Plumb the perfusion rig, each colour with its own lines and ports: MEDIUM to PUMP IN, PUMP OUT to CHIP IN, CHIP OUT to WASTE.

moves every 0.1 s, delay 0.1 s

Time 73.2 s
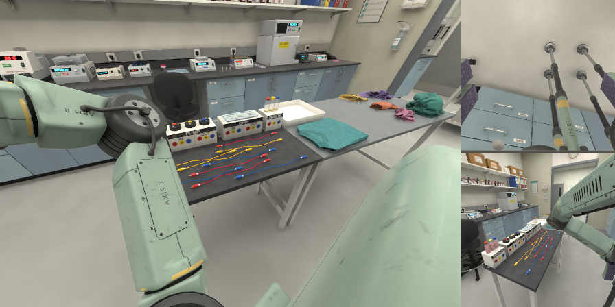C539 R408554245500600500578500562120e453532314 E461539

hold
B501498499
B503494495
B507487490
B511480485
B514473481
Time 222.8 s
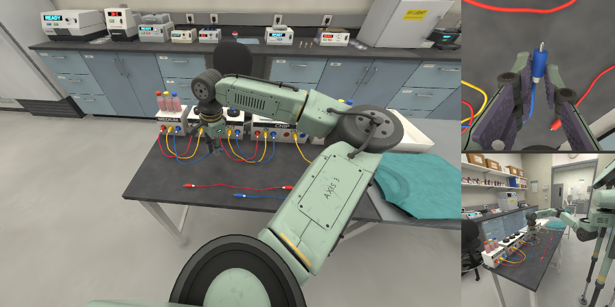C547 R483602356500600500560500420013e560546310 E505547

R491501523501480500500
R491501523501480500500
R491500523501480500500
R491500523500480500500
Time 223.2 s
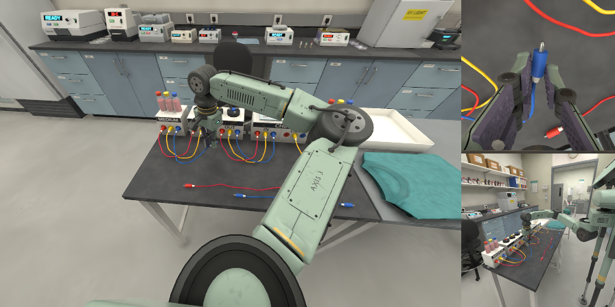C547 R479602366500600500581500441013e554550317 E505547

R492500523500480500500
R492500523501480500500e485503511
R492501523501480500500e485502510
R493502523501479500500e484504511
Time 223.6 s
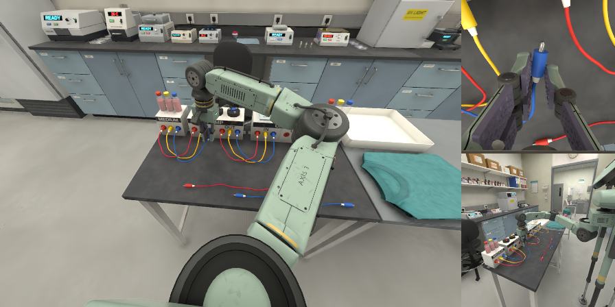C547 R475602375500600499594500467013e548552323 E505547

R495507520500479500500e488508509
R497511515500481500500e491508507
R498511511501486500500
R499509507501492500500
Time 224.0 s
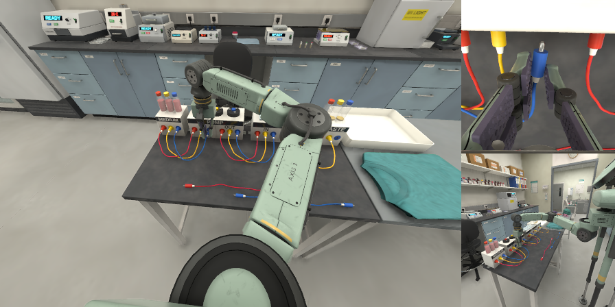C547 R473605383500600499600500495013e542555327 E505547

R499505503500496500500
hold
hold
hold
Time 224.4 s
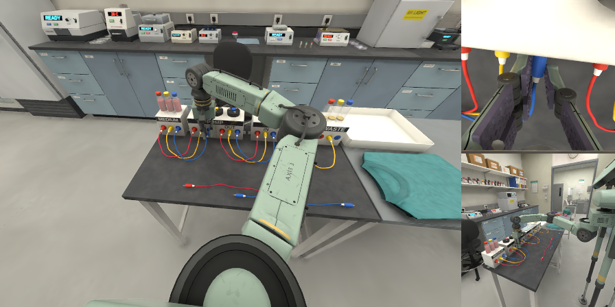C547 R472607385500600500600500503013e541557328 E505547

hold
R501500503
R501500507
R501500509501500500500
R501500510502500500500
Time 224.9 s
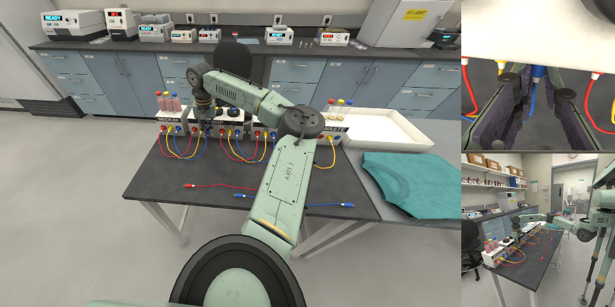C547 R473607387500600500600500503013e540557328 E505547

R501500510503500500500
R501500512
R501500514503500500500
R501500515504500501500
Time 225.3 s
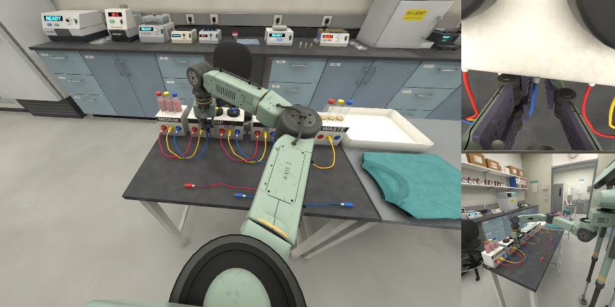C547 R473607390500600500600500503013e539557329 E505547

hold
hold
R500500507503500500500
R500500504502500500500
R500500501501500500500
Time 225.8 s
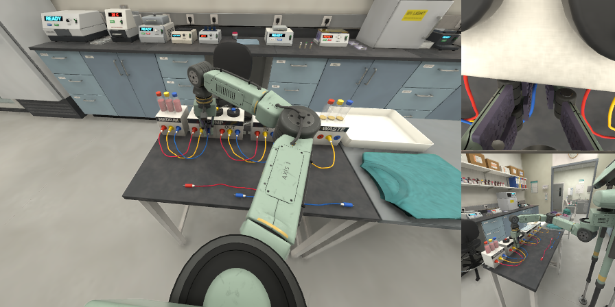C547 R473607390500600500600500503013e539558329 E505547

R500500499
R500500498
hold
hold
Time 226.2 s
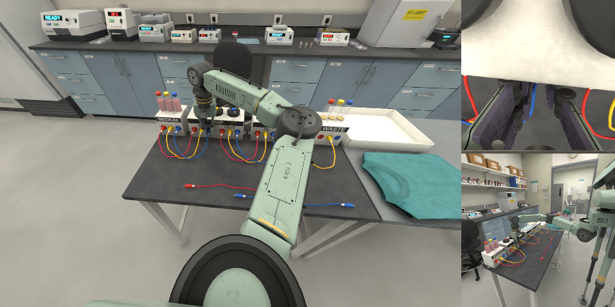C547 R473607389500600501600500503013e539557329 E505547

R499500499499500500511
hold
hold
R500500499
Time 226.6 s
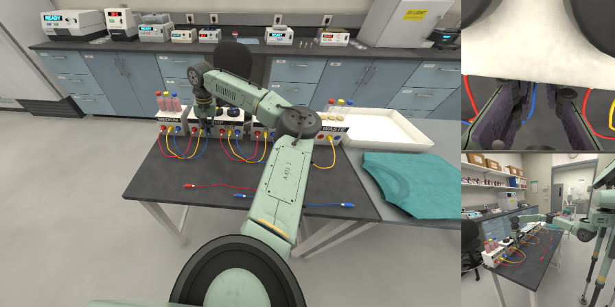C547 R473607389500600500600500503017e539558329 E505547

hold
hold
hold
R501495499500504500500
R503490496500509500500e503492497
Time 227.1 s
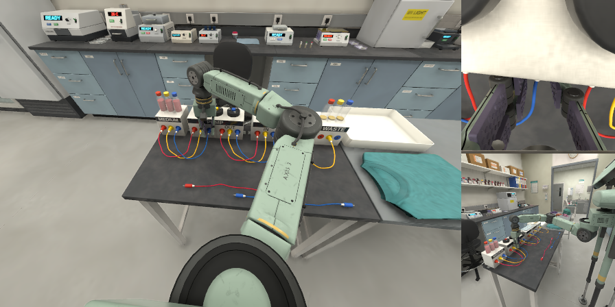C547 R473607389500600500600500503024e539558329 E505547

R508487489500514500500e510487492
R515488481500518500500
R526492471500520500500
R534495465500520500500
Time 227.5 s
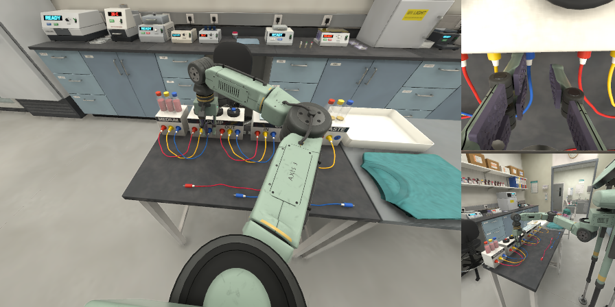C547 R476603385500600500599500484024e544554326 E505547

R540499461499521500500e544497466
R542500461499521500500e542495462
R544500461499521500500e541496458
R544500462499520500500e538498456
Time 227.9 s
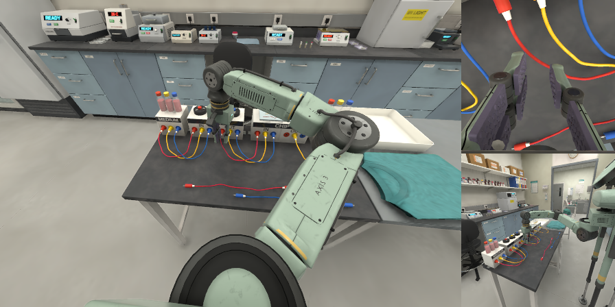C547 R492602370500600501590500456024e561552312 E505547

R544500464499520500500e535498454
R545500464499521500500e532499451
R546500463499521500500e530500447
R546501463499521500500e526501445
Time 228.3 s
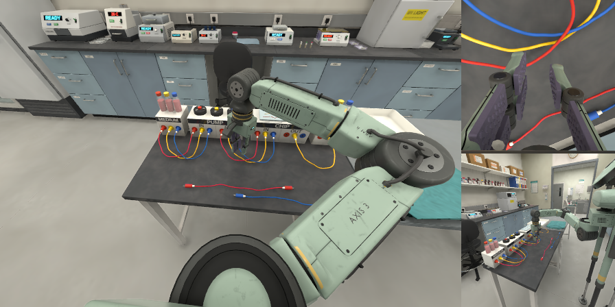C547 R510602354500600501573501432024e576551293 E505547

R546500464499521500500e522500443
R546500465499520500500e518502443
R546502466499520500500e514503442
R544505467499521500500
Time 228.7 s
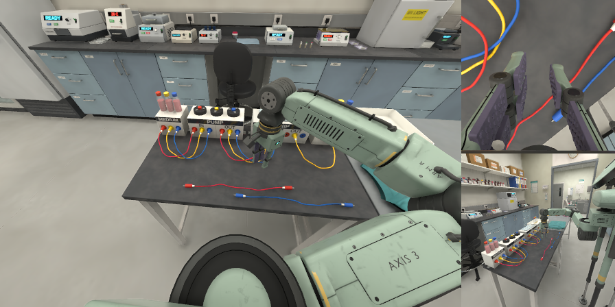C547 R528602339500600501550501414024e585552269 E505547

R538513471499521500500
R530520478500519499500
R521522485500516499500
R512516491499512500500
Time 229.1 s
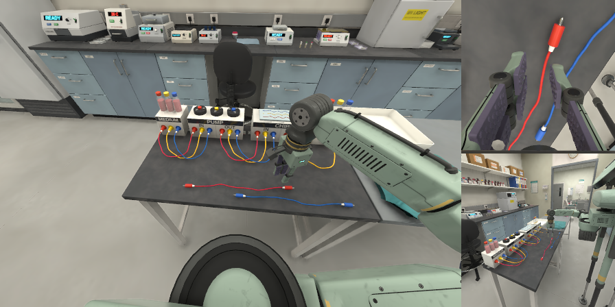C547 R544606327500600501523501403024e588555249 E505547

R505508495499507500500
hold
R500500500
hold
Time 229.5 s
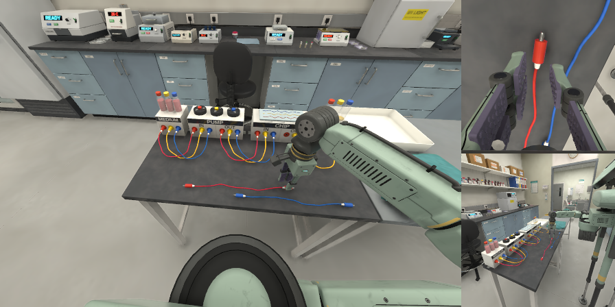C547 R548611325500600500512500401024e589557244 E505547

R500502500500501500500
R500507500500505500500
R500513500500509500500
R500515500500509500500
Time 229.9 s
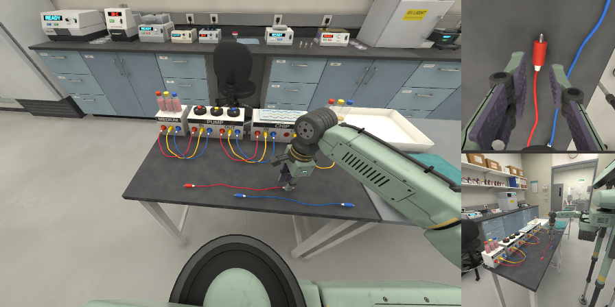C547 R548613325500600500507500400024e589557245 E505547

R500514500500508500500e500501500
R500510500
R500505500
hold
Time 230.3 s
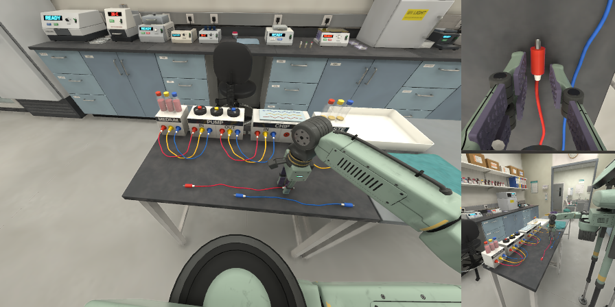C547 R548618325500600500498500400024e589558245 E505547

hold
R500500500500500500476
hold
hold
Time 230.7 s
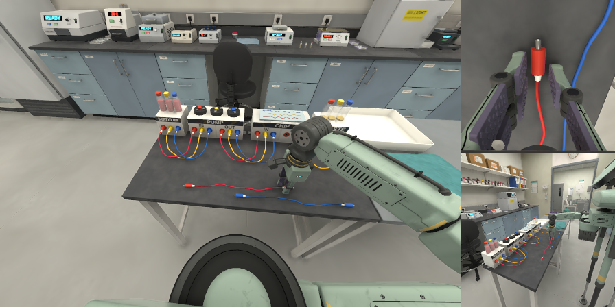C547 R548618325500600500498500400020e589558245 E505547

hold
hold
hold
hold
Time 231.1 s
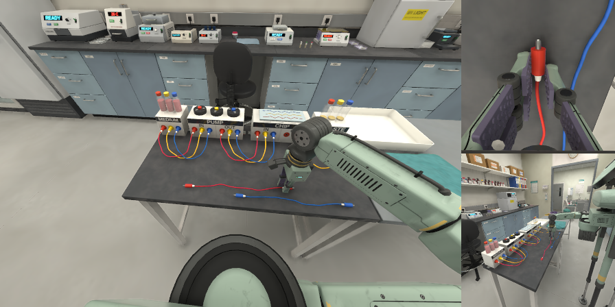C547 R548618325500600500498500400012e589558245 E505547

hold
hold
hold
R500493501500497500500
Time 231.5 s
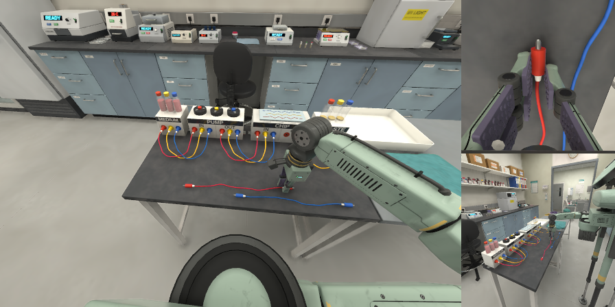C547 R548618325500600500498500400012e589558245 E505547

R502486502500493500500
R506478505500487500500
R511474509500483500500
R517474515500481500500
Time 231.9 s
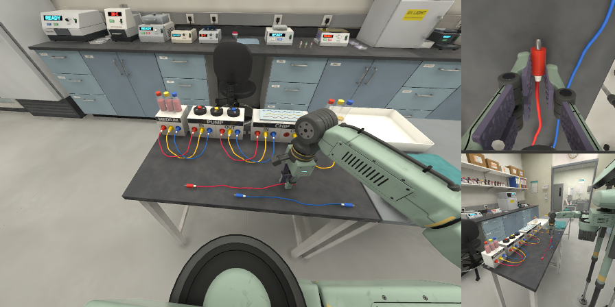C547 R549611326500600500511500401012e589557245 E505547

R522477520500481500500
R527483523500480500500e500498513
R528490523500480500500e500500514
R528496524500480499500e500502516
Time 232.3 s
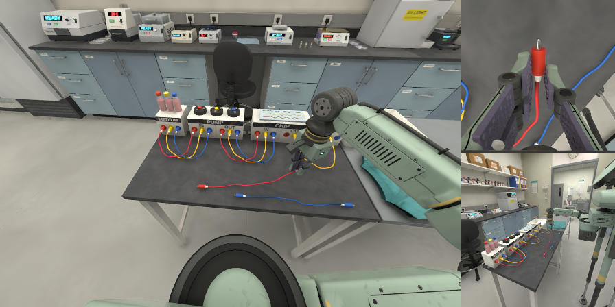C547 R559603334499600500538500407012e588556250 E505547

R528499525501480499500e500504517
R528500524501481499500
R528500524501481499500
R528500525500480500500
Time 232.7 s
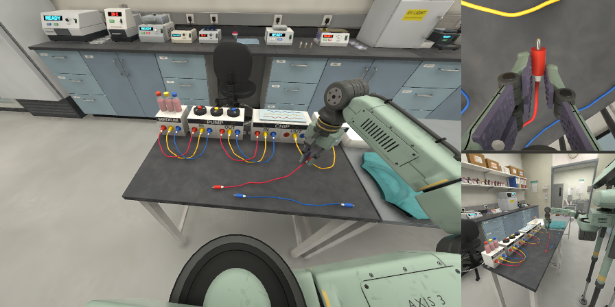C547 R570602344500600500562500422012e588558256 E505547

R527501525500481499500
R527501524500481499500
R528500525501480499500
R527500525501480500500e495499522
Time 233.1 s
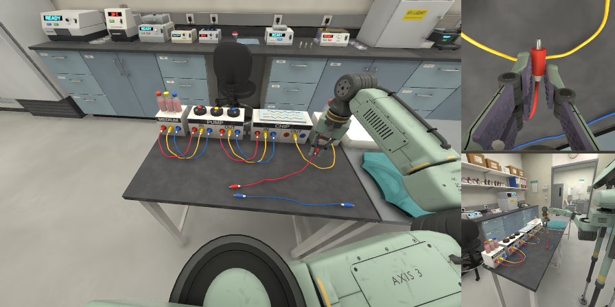C547 R582602355499600499581500442012e588560266 E505547

R526500525501481499500e494498523
R525501526501480499500e492497526
R524503526501480499500
R520507523501481499500
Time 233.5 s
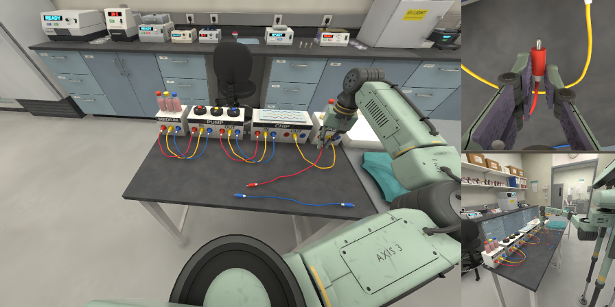C547 R592602365499600500594501467012e585559276 E505547

R515511519501482499500
R509512514500486499500
R506510509500492499500
R502505504500496500500
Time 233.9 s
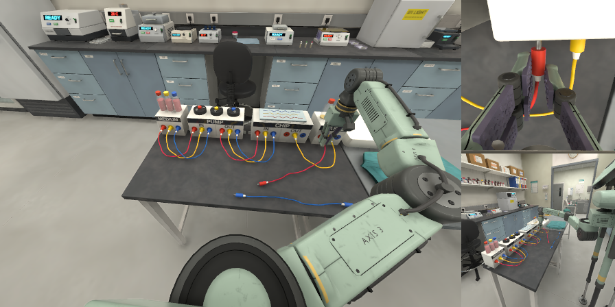C547 R598606372500600500599500489012e582561284 E505547

hold
hold
R500500500
R500500501
R500500504
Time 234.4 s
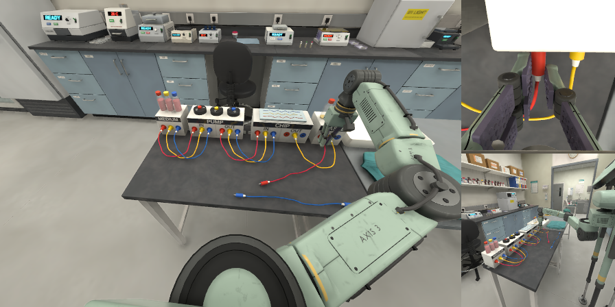C547 R598607373500600500600500491012e582562286 E505547

R500500507
R501500509501500499500
R501500509502500499500
R501499510
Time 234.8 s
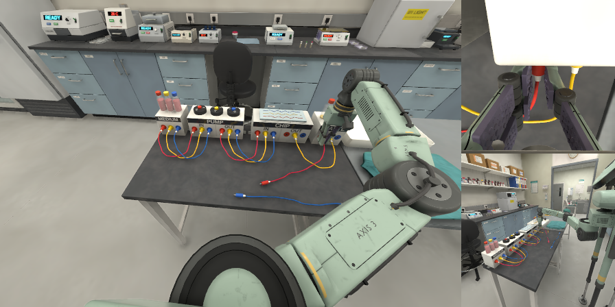C547 R599607375500600500600500491012e580562288 E505547

R501500513503500500500
R501500513
R501500512504500499500
R501500511504501499500
